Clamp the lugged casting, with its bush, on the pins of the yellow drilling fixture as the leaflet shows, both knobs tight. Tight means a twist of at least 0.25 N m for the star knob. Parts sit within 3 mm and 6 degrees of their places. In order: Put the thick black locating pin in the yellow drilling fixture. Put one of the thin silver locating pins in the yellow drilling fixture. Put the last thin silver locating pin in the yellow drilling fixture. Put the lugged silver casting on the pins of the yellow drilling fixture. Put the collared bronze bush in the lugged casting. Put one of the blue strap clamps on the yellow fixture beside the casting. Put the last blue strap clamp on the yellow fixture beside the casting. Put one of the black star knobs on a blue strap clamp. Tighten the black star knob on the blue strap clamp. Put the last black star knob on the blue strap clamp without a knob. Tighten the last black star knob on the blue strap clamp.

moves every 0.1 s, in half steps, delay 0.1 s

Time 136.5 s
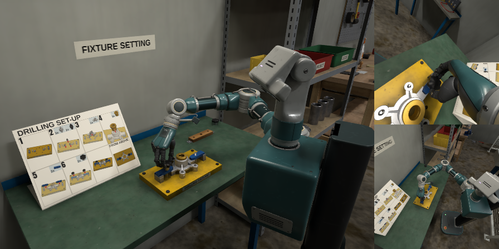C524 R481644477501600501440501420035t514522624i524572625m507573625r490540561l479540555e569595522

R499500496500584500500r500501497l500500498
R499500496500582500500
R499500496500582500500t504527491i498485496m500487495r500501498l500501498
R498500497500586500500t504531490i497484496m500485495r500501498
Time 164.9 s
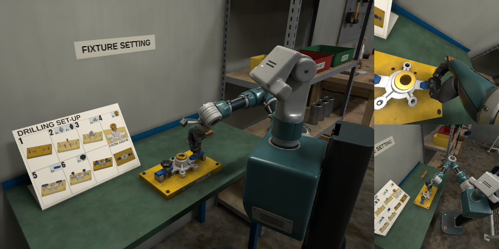C524 R510644504500600498477501597036t514521624i524572625m506573625r490543556l478542551e590588523

R498500497502608499500t503510498i499495499m500495499e399428475
R498498497502564499500t501502500i500499500m500499500
R498498497502506499500t500499500i500501500m500501500
R500500497500446500500t501498500i500501500e544498505
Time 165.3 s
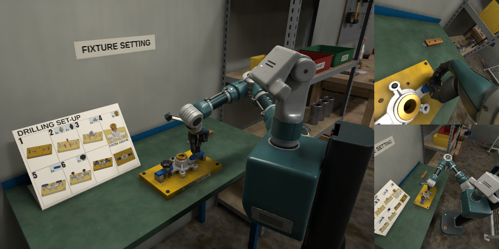C524 R510644504500600500535500594038t513521624i524573625m506574625r490543556l478542551e570577519

R500500497500402500500t501498500i500502500m500501500
R504500495500382500500t500497500i500503500m500502500
R504498495500380500500t500493500i500507500m500506500r500499502l500499501e634542506
R505498496501384502500i500507500m500507500r500496504l501498505
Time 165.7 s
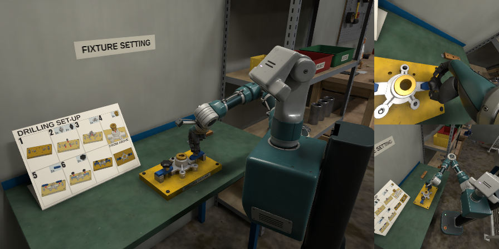C524 R510644504501600499468501595043t514517624i524575625m506576625r490543556l478542551e585579521

R502498496501390502500t501495500m500505500r500499505l500499503
R502498496500398503500m500502500r500499503l501498505
R503498498500404503500r500501505l500499504
R502498499500410503500
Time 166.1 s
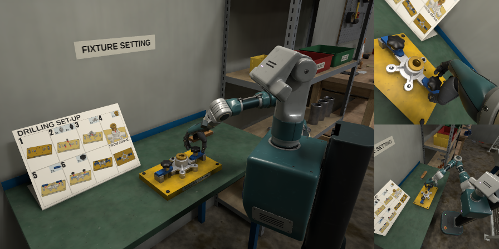C524 R511644503501600500411501546055t515512624i524582625m506582625r490541561l478540556e608589519

R502498499500412503500
R502498499498414501500r500500502l501500502e514504495
R502496499498414501500
R500496500500412503500r500499501
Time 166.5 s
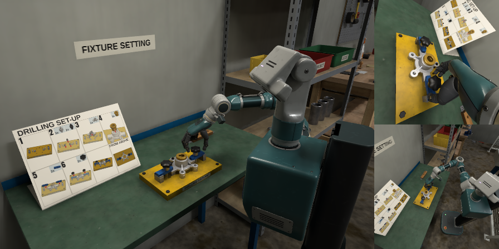C524 R511644504501600500401501484055t515511624i524582625m506582625r490541565l479539559e615594517

R499500498500410503500r500499501e461502514
R500498500500404500500
R500500497500392500500
R499498498501384502500t500506500i500495500m500495500
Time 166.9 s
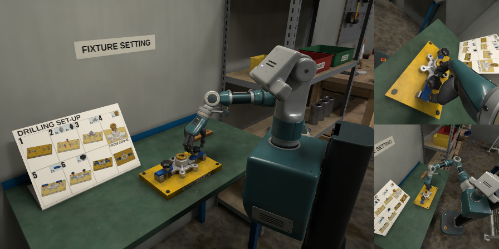C524 R512644504501600501433501426055t515511624i524582625m506582625r490540566l479539560e607593520

R499498498500380500500e393484514
R500498497500378500500i500495500m500495500
R500500497502376499500t500504500i500495500m500495500e388488500
R499500498502402499500t500504500i500495500m500495500
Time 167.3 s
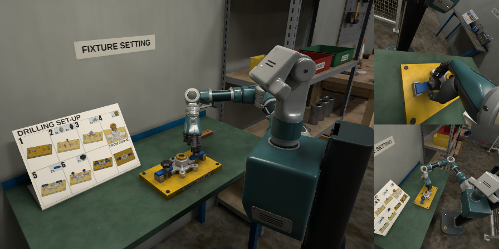C524 R511644504499600499513500401045t515517624i524576625m506577625r490540566l479539560e586590523

R499498498502450499500i500495500m500495500
Rt500504500i499500500m500501500
Rt500501500i499499500m500499500
Rt501507499i499496499m500496499r500500498l500500498
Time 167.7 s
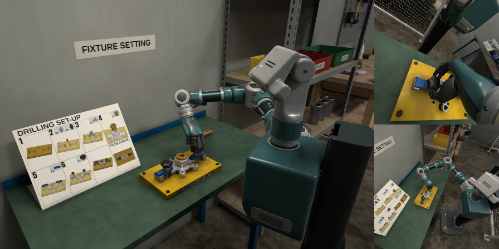C524 R511644504499600499545500411040t515519624i524574625m506574626r490540566l479539560e576589523

R500500497502526499500t501512498i499492499m500491498r500500497
R502500496502574499500t501514497i499492498m500491497l501500497e560502503
R503498498500610500500t501514497i499491498m500490497r500500497
R503498498500622500500t501515497i499492499r500500497l501500497
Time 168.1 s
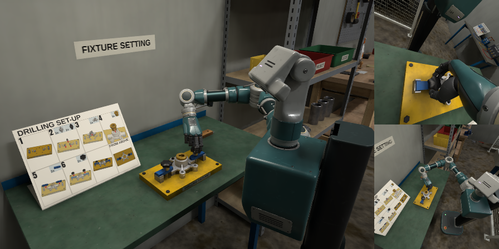C524 R511644504500600501513501401037t514521624i523573625m506573625r490540563l479539557e581589523

R503498498500622500500t502514497r500500497e613512489
R500498497500620500500r500500497l500500498
R500500497501612502500t503514497r500500497l500500498
R500500497501602502500
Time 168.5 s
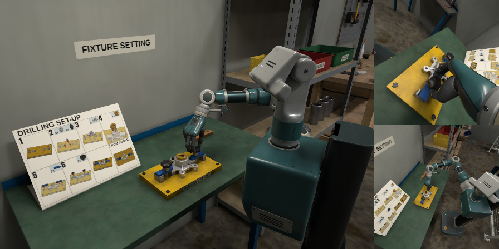C524 R511644504501600500433501426036t514521624i524573625m506574625r490540560l479539554e603592521

R500500497501596502500r500501498l500501498
R500500497500592500500
R500500497500588500500
R499500496500588500500r499501499l500501499
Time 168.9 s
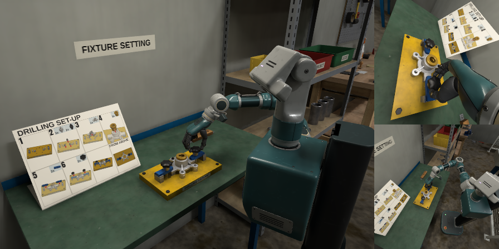C524 R511644504501600500401501485036t515521624i524573626m506573625r491541558l479540552e614595518

R499500496500588500500
R499500496500590500500e467478509
R498500497502594499500r500501499l500501499
R498500497502602499500
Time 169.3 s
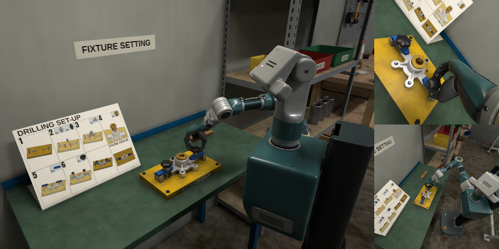C524 R511644504500600499412501548036t515521624i524573626m506573625r490541557l478541552e612593518

R498502497500608500500
R498502497499616498500
R496502498500622497500
R496502498500622497500e368458490
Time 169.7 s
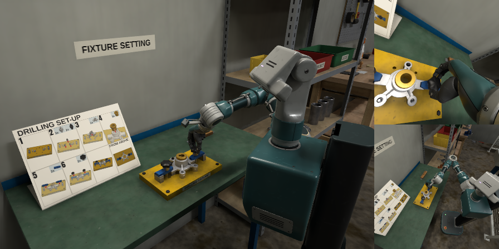C524 R510644504499600499473501596036t515521624i524572625m506573625r490542556l478542551e591586522

R498500497500614497500t502512498i500495499m500494499r500501500e393434477
R498500497500572497500t502504500i500499500m500498500e436444477
R499500496499520498500t501500500i500501500m500501500r500499500
R500500497497456500500t502498500i500502500r500499500
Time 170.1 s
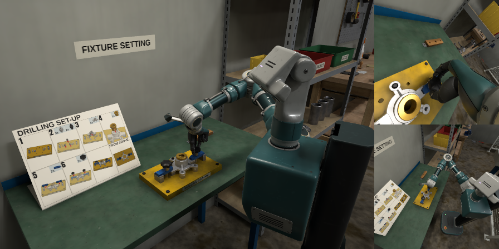C524 R510644504500600500535500594037t513520624i524572625m506574626r490543556l478542551e570576519

R502500496497408500500t501498500i500502500m500501500e581512512
R504500495500386500500t500497500i500503500m500502500
R505498494500380500500t499495500i500507500m500506500r500500501l500499501e632536507
R504500495500382500500t500494500i500508500m500507500r500499504e636550499
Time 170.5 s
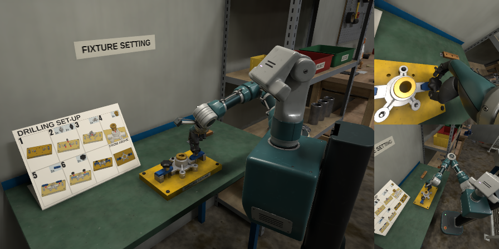C524 R510644504501600499473501596043t515517624i524575625m506576625r490542556l478542551e583578521

R502498496501388502500m500505500l501498505
R503498498501398502500r500499507l501499503
R503498498500406503500l501499506
R502498499498410501500r500500504
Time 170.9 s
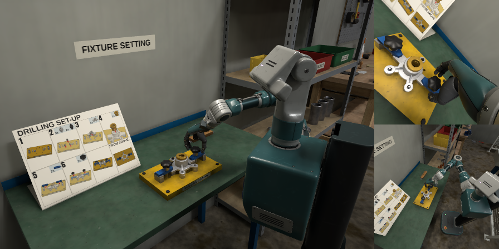C524 R511644503501600501413501549055t515512624i524582625m506582625r490540562l479540555e607588519

R502498499498412501500r500500502l500499504
R502496499500414503500r500500502l500500502
R502496499498416504500l500500501
R500498500498414501500
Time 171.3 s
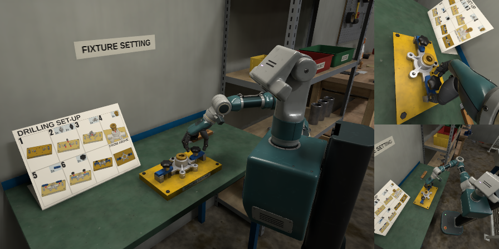C524 R511644504501600501401501489055t515512624i524582625m506582625r490540566l479539559e615593517

R499498498498410501500
R499498498500404500500e446498518
R499498498500392500500
R499500498500382500500t500505500i500496500m500495500
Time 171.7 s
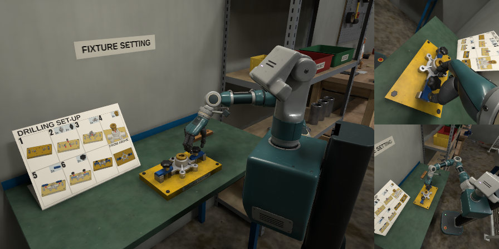C524 R512644504501600501429501429055t515512624i524582625m506582625r490540566l479539559e608592520

R499498498498378501500i500495500
R499500498500378500500t500505500i500495500m500495500
R499500498500378500500t500504500i500495500m500495500e390488502
R500500497502394499500t500504500i500495500m500495500
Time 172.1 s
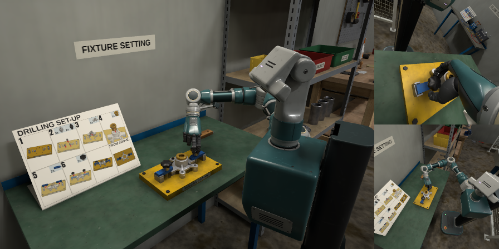C524 R511644505499600500509500400045t515517624i524577625m506577625r490540566l479539559e588591523

R500498497502440499500i500495500m500495500
Rt500504500i500498500m500501500
Rt500500501i500500499
Rt501504500i500497500m500496499r500500499
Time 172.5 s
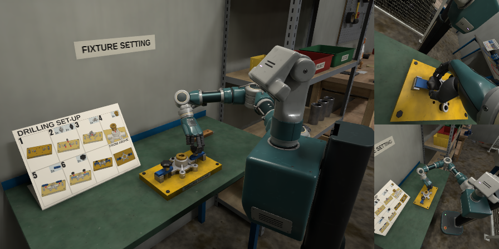C524 R511644504500600499545500411040t514520624i524574626m506574626r490540566l479539559e576590523

R502498499502518499500t502510498i499493499m500491498r500500497l500500498
R500498497503562500500t501513497i499492499l501500497
R503498498501602502500t501514497i499492498r500500497e591506502
R503498498500622500500i499492498m500492497r500500497l501501497
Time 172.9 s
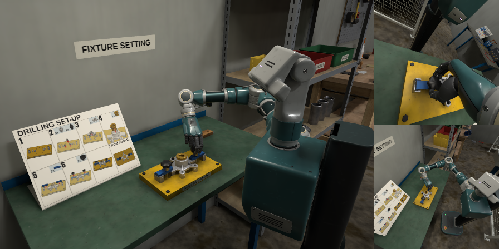C524 R511644504500600501518501402037t515521624i524573625m506573626r490540563l479539557e580591523

R503498498500626500500r500500497
R500498497500624500500t503513497m500491497r500500497l500500498
R500498497498620501500r500500497l500500498
R500498497500608503500
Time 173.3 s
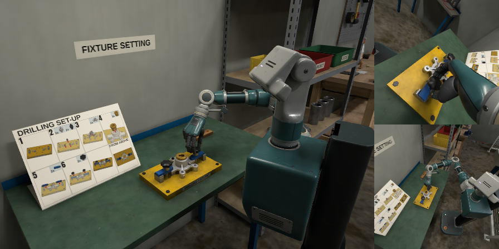C524 R511644504501600501435501424037t514521624i524573625m506573625r490540560l479540554e602593521

R500498497501598502500r500501498l500501498
R500498497500592500500
R500498497500590500500e526498488
R499498496501588502500r499501499l500501499
